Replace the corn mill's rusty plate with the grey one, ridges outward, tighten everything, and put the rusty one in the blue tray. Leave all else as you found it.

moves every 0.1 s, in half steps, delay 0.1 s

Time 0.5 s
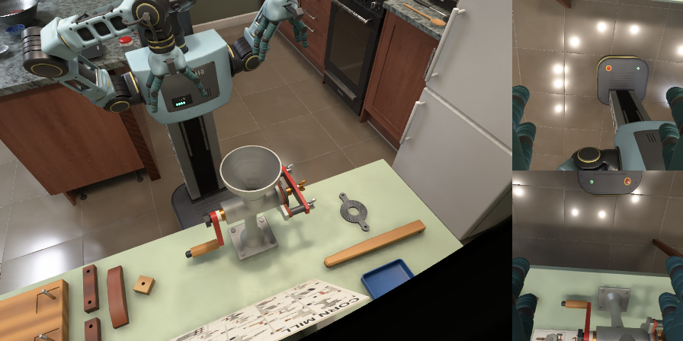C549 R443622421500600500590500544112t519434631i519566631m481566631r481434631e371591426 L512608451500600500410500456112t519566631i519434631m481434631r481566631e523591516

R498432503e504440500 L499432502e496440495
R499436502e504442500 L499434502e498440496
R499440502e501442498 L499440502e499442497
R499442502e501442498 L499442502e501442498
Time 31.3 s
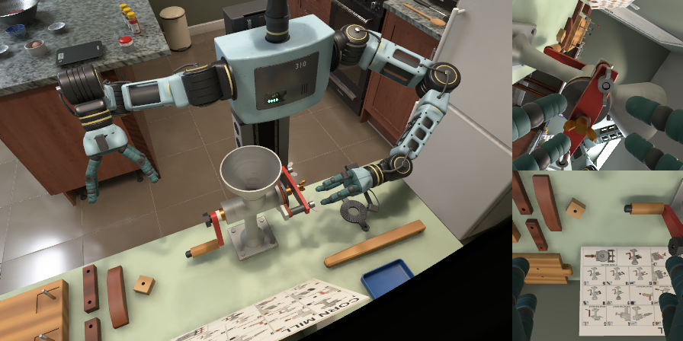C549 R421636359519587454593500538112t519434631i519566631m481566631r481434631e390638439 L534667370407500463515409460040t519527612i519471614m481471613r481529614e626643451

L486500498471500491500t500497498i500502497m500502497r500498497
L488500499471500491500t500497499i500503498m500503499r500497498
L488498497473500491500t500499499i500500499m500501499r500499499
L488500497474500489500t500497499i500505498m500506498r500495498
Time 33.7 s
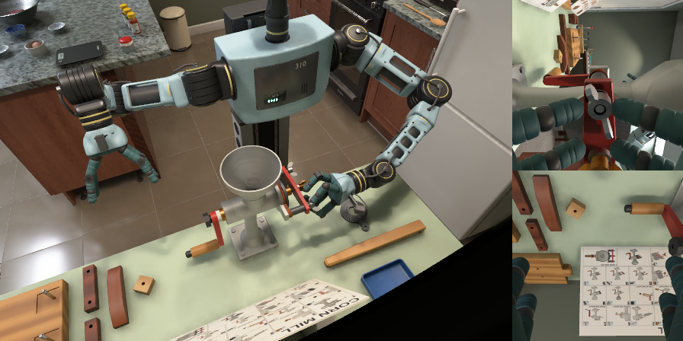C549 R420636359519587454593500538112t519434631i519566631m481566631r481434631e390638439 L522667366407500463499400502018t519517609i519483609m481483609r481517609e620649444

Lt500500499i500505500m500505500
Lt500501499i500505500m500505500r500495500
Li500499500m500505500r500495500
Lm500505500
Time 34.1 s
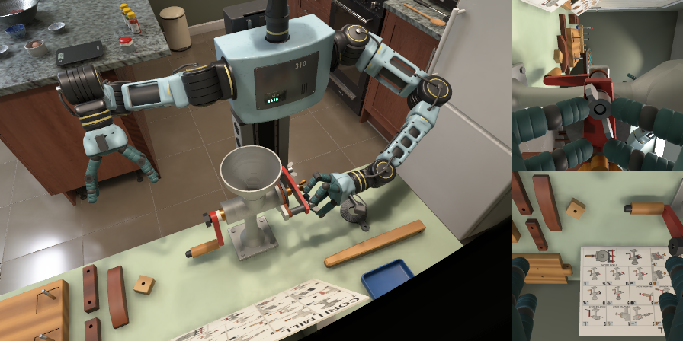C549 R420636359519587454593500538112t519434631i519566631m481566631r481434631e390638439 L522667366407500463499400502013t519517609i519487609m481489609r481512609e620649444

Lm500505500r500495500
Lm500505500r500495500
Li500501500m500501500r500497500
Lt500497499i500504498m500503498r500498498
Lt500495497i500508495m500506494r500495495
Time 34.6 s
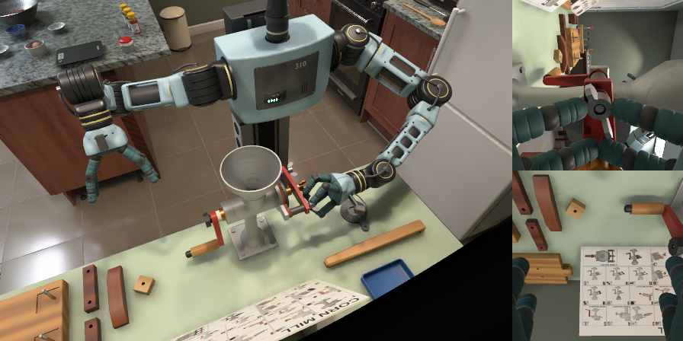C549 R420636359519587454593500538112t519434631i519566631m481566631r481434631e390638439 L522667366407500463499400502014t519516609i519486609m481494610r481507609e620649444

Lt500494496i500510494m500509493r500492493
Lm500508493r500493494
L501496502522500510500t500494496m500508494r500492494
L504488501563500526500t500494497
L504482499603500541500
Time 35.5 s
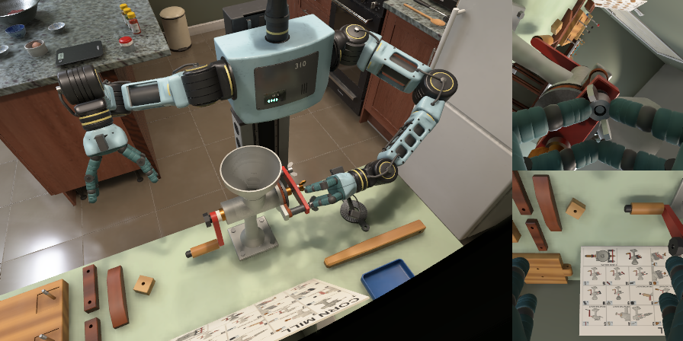C549 R420636359519587454593500538112t519434631i519566631m481566631r481434631e390638439 L523664365407500463522419445010t519515608i519488608m481495608r481506608e621643442

L511490480643500555500e490442473
L511496480642498557500e487444472
L512500478644498557500e484448473
L513502483620498547500
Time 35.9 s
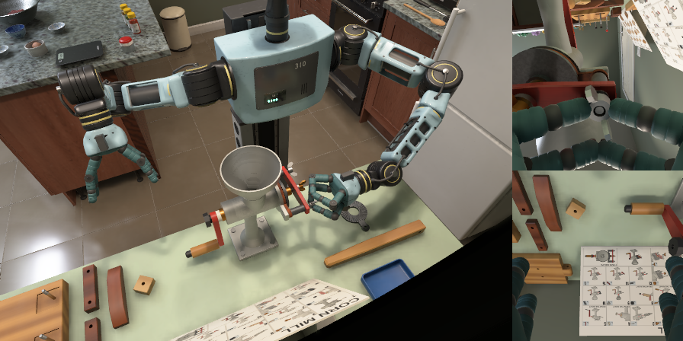C549 R420636359519587454593500538112t519434631i519566631m481566631r481434631e390638439 L524662362407500463537500407010t519514608i519488608m481495608r481506608e620634437

L515504491579500530500
L513502499
hold
hold
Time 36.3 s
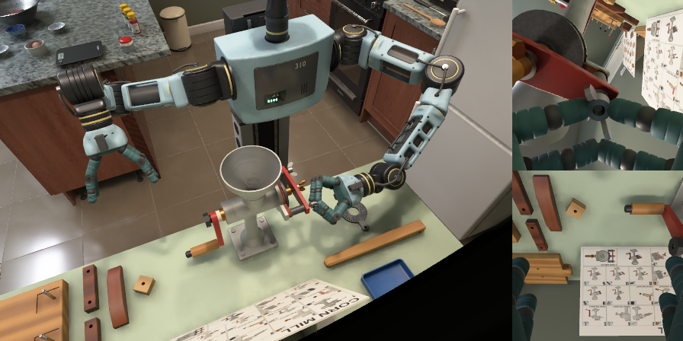C549 R420636359519587454593500538112t519434631i519566631m481566631r481434631e390638439 L525663360407500463533544417010t519514608i519488609m481495608r481506608e618628435

hold
hold
L511500505
L524500510500500498500
L550506521504500491500
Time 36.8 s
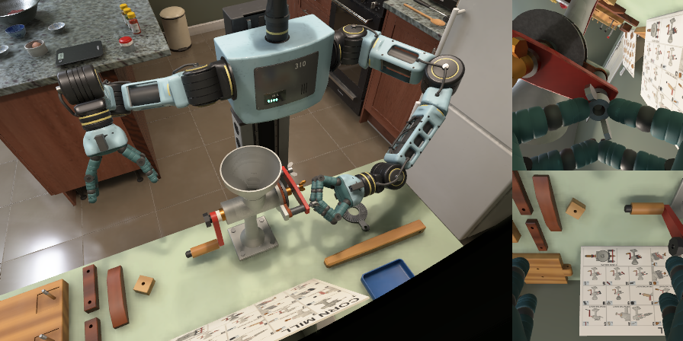C549 R420636359519587454593500538112t519434631i519566631m481566631r481434631e390638439 L526663360407500463533546417010t519514608i519488609m481495608r481506608e618628435

L578512532508500477500
L602520545515502458500
L621530553520502437500e525386562
L626538555518506420500e513378561
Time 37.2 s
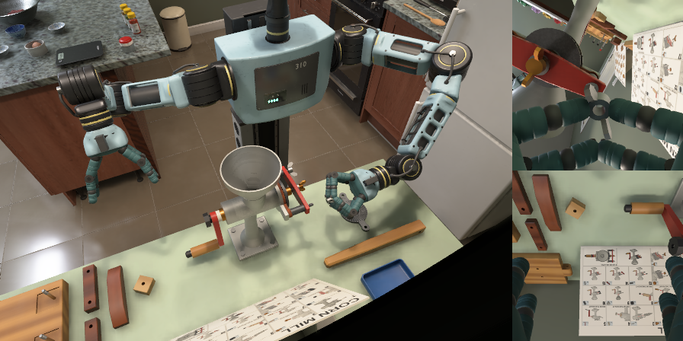C549 R421636358519587454592500538112t519434631i519566631m481566631r481434631e390638439 L536665364408510463538546419010t519514608i519488609m481495608r481506608e623622441

L627544553511512408500e499386551
L618550547499524401500e485402533
L609554542487538396500e477418517
L602556538483550395500e470432503
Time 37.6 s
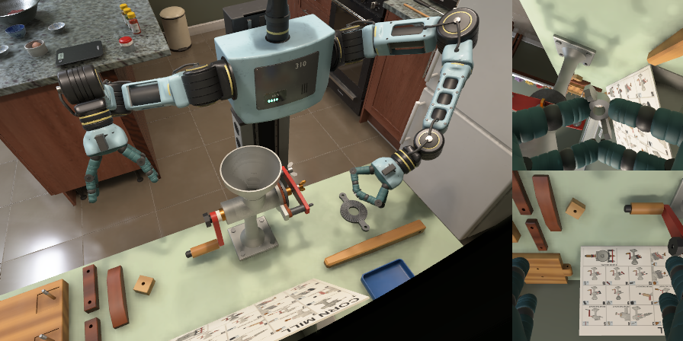C549 R421636359519587454593500538112t519434631i519566631m481566631r481434631e390638439 L557673373422556470551527418010t519514608i519488609m481495608r481506608e625605450

L598556537485560395500e469448492
L596556537491568397500e472466480
L594558536497574400500e474484471
L589562533505574406500e479502462
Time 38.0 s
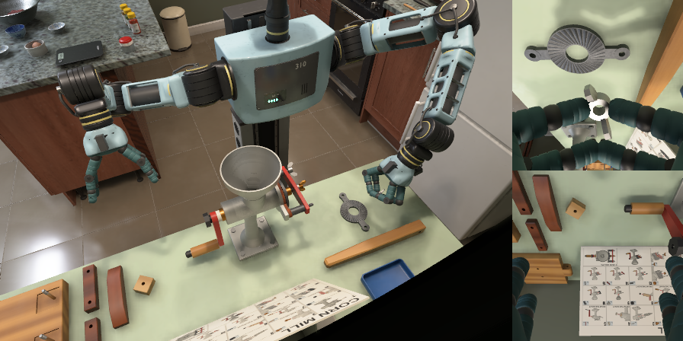C549 R421636359519587454593500538112t519434631i519566631m481566631r481434631e390638439 L571682378450585482533500406010t519514608i519488609m481495608r481506608e621597450

L581568531509568416500e481520454
L564582523510554435500e490542452
L546594516509538455500e497564454
L524600510505524472500e506578462
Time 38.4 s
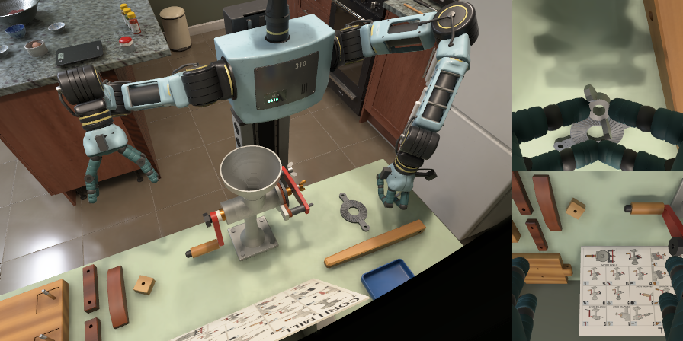C549 R420636359519587454593500538112t519434631i519566631m481566631r481434631e390637439 L585695384491600498493497400010t519514608i519488609m481495608r481506608e619599445

L511596507e511582474
L505574505500506494500i500509493e510570484
L501550504t500496498i500507495m500506496r500494496e510550494
L499528504t500499500i500502499m500502499r500498499e505528497
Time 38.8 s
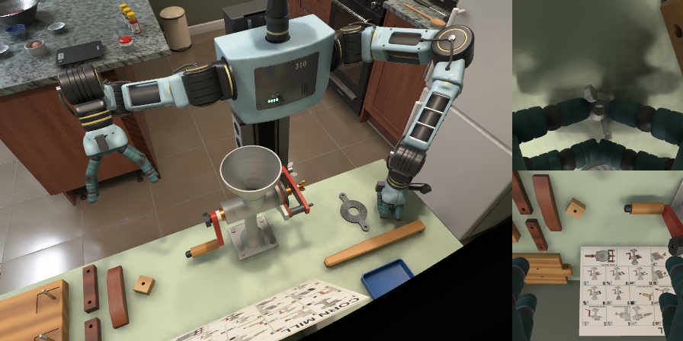C549 R421636359519587454593500538112t519434631i519566631m481566631r481434631e390638439 L588709384500600500485500401010t519514608i519488609m481495608r481506608e620611440

Lt500501500i500499500m500499500r500501500e502516499
L500504502t500503500i500497500m500497500r500503500
Lt500505500i500495500m500495500r500505500
Lt500510500i500490500m500486500r500513500
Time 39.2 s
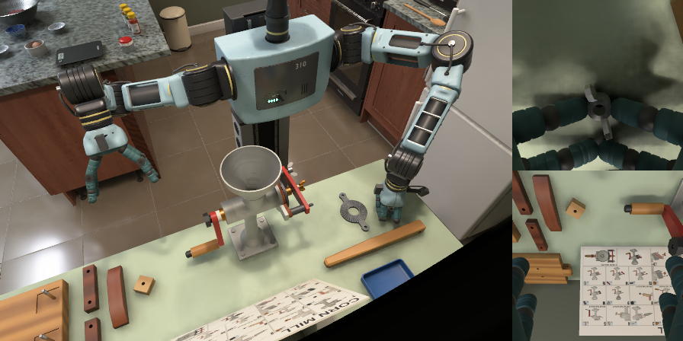C549 R420636359519587454593500538112t519434631i519566631m481566631r481434631e390638439 L587711385500600500485500401014t519516609i519486609m481493609r481508608e621614440

Lt500510500i500490500m500487500
Lt500509500i500491500m500490500
Li500494500r500504500
Lt500505501i500496501m500497501r500502501
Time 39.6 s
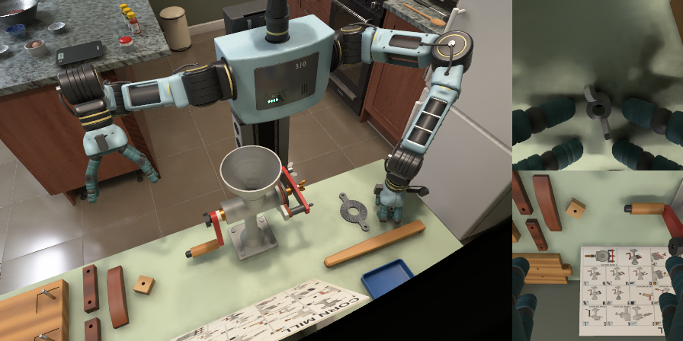C549 R420636359519587454593500538112t519434631i519566631m481566631r481434631e390638439 L587711384500600500485500401032t519524608i519476608m481480608r481520608e621614440

Lt500499500i500501500m500501500r500499500
Lt500496499i500506498m500505498r500495498
Lt500493497i500510495m500509495r500491495
Lt500493497i500510495m500508495r500492495
Lt500501501i500498502m500495502r500505502
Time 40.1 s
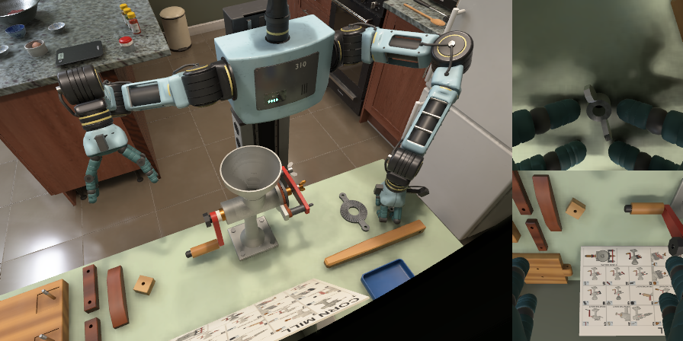C549 R421636359519587454593500538112t519434631i519566631m481566631r481434631e390638439 L587711384500600500485500401024t519521607i519480607m481484607r481516607e621614440

L501496502t500503502m500492504r500508504
L501482502t500503502e506502508
L500462502i500497502e514502518
L497434503499502504500
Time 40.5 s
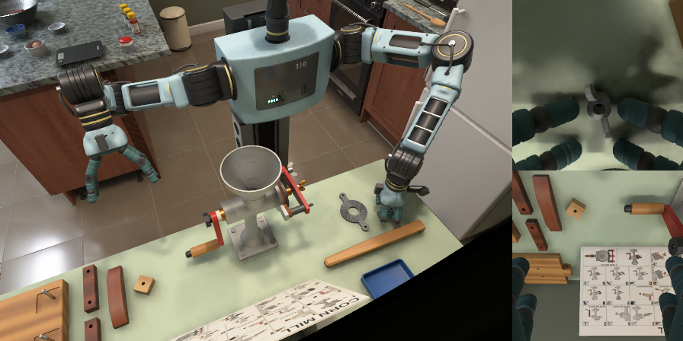C549 R420636359519587454593500538112t519434631i519566631m481566631r481434631e390638439 L588711385500600500485500401026t519521609i519480608m481480608r481520608e621614440

L488412505496508509500
L470402511488524524500m500499500r500501500
L448404518478542538500
L424414524466560553500
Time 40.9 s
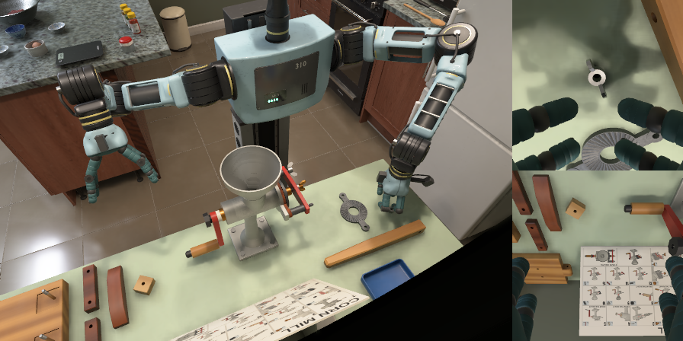C549 R421636359519587454593500538112t519434631i519566631m481566631r481434631e390637439 L586699385496600498481497402027t519522609i519478609m481479609r481521609e624612446

L408422528453572564500
L399428530441576568500
L395428531431576569500
L393430531423570567500
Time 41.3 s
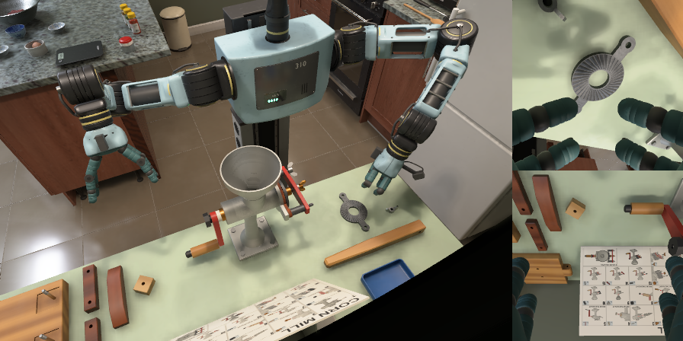C549 R421636359519587454592500538112t519434631i519566631m481566631r481434631e390637439 L572686388464592484455468417027t519522609i519478609m481478609r481522609e631616459

L391432530415564565500
L385438529413550567500
L376444524416538569500
L365456519429522577500
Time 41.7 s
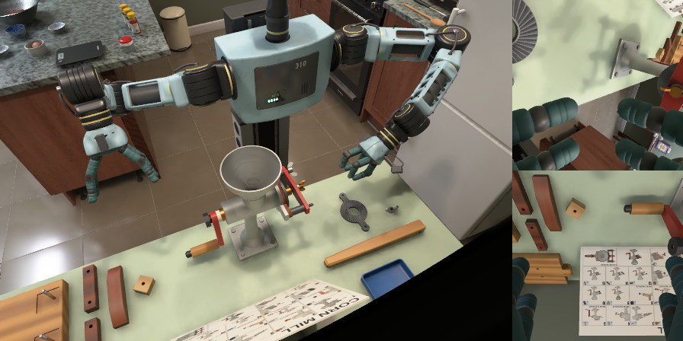C549 R421636359519587454592500538112t519434631i519566631m481566631r481434631e390637439 L551674393424558470452420464027t519522609i519478609m481478609r481522609e635626471

L360468514442510580500
L376480510458500574500
L400486505472496561500
L437492503483494541500
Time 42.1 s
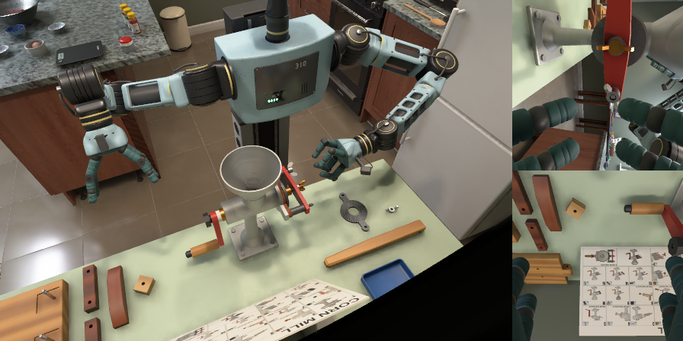C549 R421636359519587454593500538112t519434631i519566631m481566631r481434631e390637439 L530668395407515466486401494027t519522609i519478609m481478609r481522609e632643470

hold
hold
hold
hold
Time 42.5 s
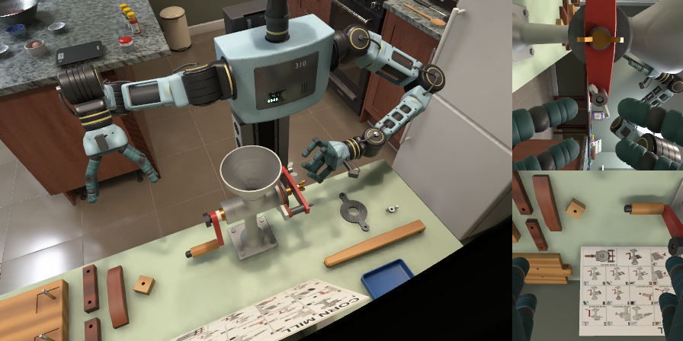C549 R420636359519587454593500538112t519434631i519566631m481566631r481434631e390637439 L524667395407501464499400499027t519522609i519478609m481478609r481522609e628656470

L500498502500500502500
hold
hold
L482498506505500503500
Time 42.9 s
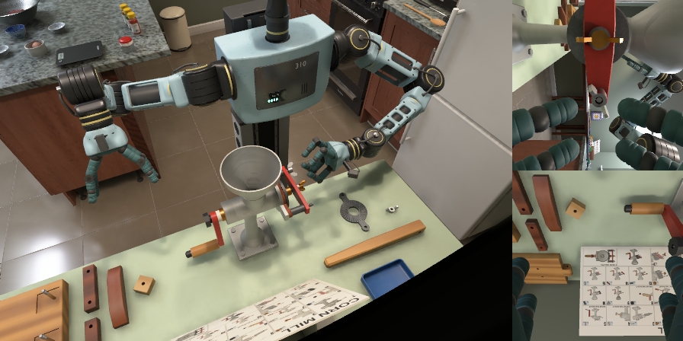C549 R421636359519587454593500538112t519434631i519566631m481566631r481434631e390637439 L524667395407500463500400500027t519522609i519478609m481478609r481522609e627657470

L461496509511500505500
L436496507515500506500
L427496504515500506500
L436496500512500503500
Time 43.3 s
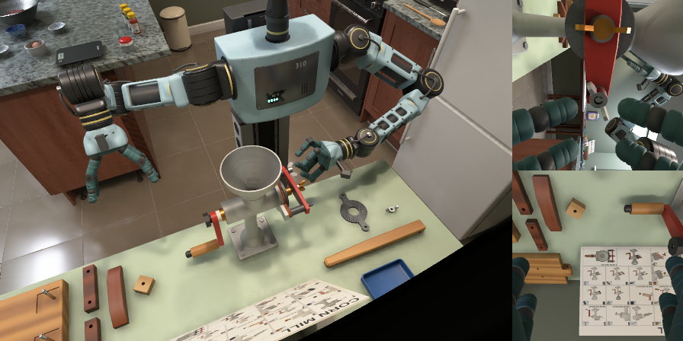C549 R421636359519587454593500538112t519434631i519566631m481566631r481434631e390637439 L518667395407500463503400494027t519522609i519478609m481478609r481522609e626658467

L455498499508500502500t500495500i500505500m500505500r500495500
L476498498
Lt500495500i500505500m500505500r500495500
Lt500495500i500505500m500505500r500495500
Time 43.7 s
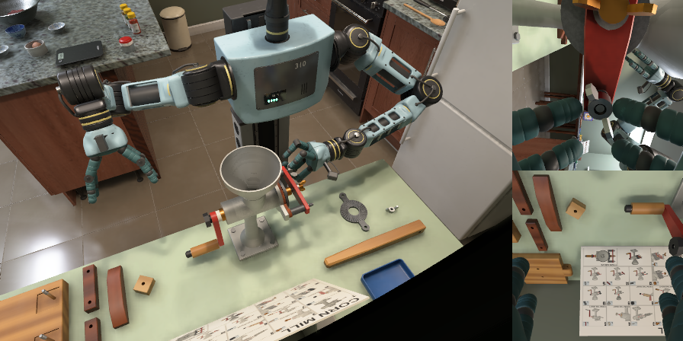C549 R420636358519587454593500538112t519434631i519566631m481566631r481434631e390637439 L511666395407500463504401490021t519518609i519481609m481481609r481519609e623659460

Lt500495500i500505500m500505500r500495500
Lt500501500i500505500m500505500r500495500
Li500503500m500505500r500495500
Li500500499m500505500r500495500
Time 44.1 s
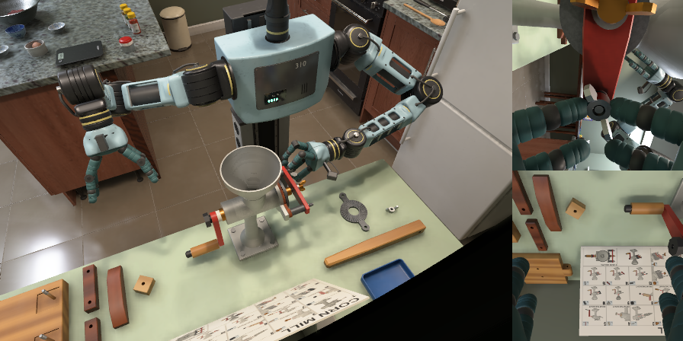C549 R421636359519587454593500538112t519434631i519566631m481566631r481434631e390637439 L511666394407500463504401490013t519516610i519486610m481487609r481513609e623659459

Lm500505500r500495500
Li500499500m500505501r500495501
Lm500505500r500495500
Lt500498499i500503499m500501499r500499499
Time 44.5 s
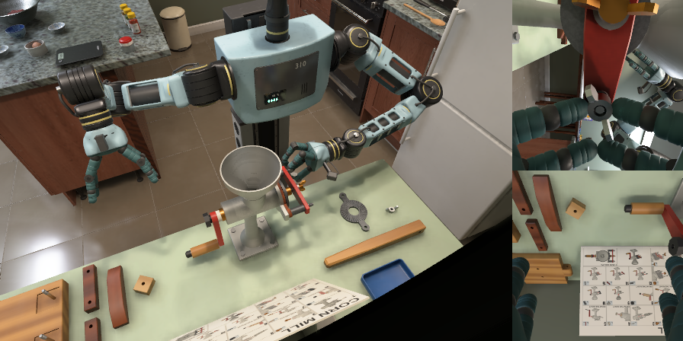C549 R420636359519587454593500538112t519434631i519566631m481566631r481434631e390637439 L510666394407500463504401490015t519517609i519486609m481493609r481507609e623659459

Lt500495497i500507496m500504495r500496495
Lt500493496i500510494m500508493r500492493
L501498502505500503500t500493496i500510494
L504492501539500516500
L504486499579500530500
L505482495611500543500
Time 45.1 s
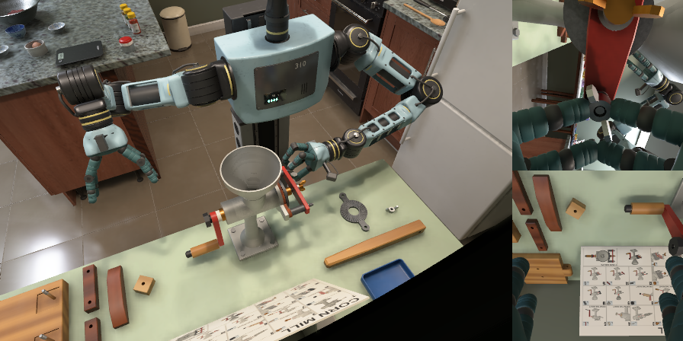C549 R420636359519587454593500538112t519434631i519566631m481566631r481434631e390637439 L510666394407500464508402481010t519515608i519488609m481494607r481505607e623659459

L506480491626500549500
L509484488631500552500e510462478
L510486486633500552500e508462477
L510490484633500552500e506462477
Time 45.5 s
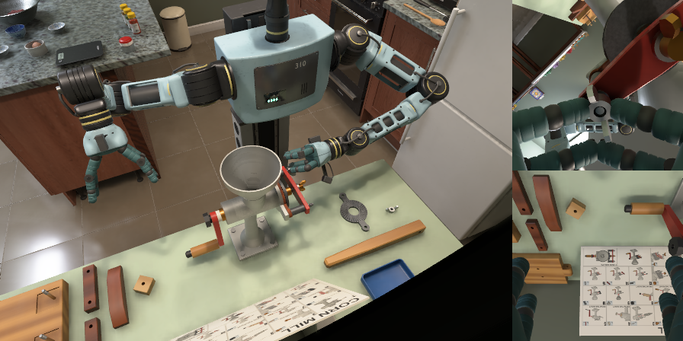C549 R420636359519587454593500538112t519434631i519566631m481566631r481434631e390637439 L511663393407500464527432432010t519515608i519488609m481494607r481505607e625654456

L511494482633498552500e506460477
L511500480633498552500e504462476
L513504483626500549500e502464478
L513504489592500536500e503472486
